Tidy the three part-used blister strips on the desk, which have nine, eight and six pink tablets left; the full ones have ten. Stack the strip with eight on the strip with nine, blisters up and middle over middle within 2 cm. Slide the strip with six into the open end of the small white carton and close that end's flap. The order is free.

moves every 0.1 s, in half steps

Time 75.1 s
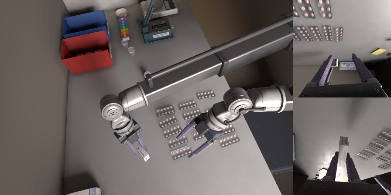C560 R476679291525592469576501565022e484621320 L515669292443577471545500411064e576621310

R502532500e502532500 L500532500e500532500
R500548500e502544498 L502546500e498544498
R500554500e504548496 L502554500e496548498
R500552500e502548498 L502552502e498548498
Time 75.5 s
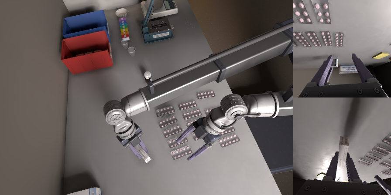C560 R476688291524592470576501565022e484629320 L515679292444578472545500411064e575629310

R502544500e500546502 L500544502e502546502
R502530502e498534504 L500528502e504534502
R500510502
L502496500
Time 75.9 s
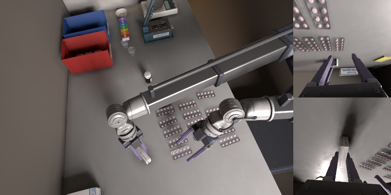C560 R476693291525592469576501565022e484636320 L515684292443577471545500411064e576636311

hold
hold
hold
R502498500500500500535
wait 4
